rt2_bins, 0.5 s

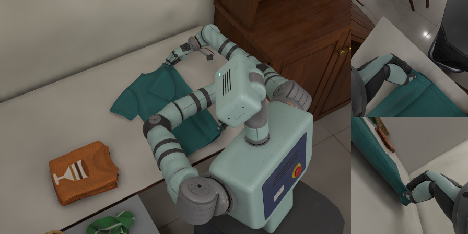R 654 -286 42, 36 43 -83, 23 82 53, 1, tips 15 35 103, 18 49 105, 8 48 105. L 303 -160 42, 15 54 -83, 31 77 56, 0, tips 16 -37 103, 18 -49 106, 6 -45 104. Base. Camera -154 646 1331, 38 -46 -80, -76 -65 1

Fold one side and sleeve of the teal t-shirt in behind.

0 122 108 111 124 133 126 255 128 128 128 128 128 128 128 128 128 120 108 112 134 133 128 253 128 128 128 128 128 128 128 128 128 128 128 128
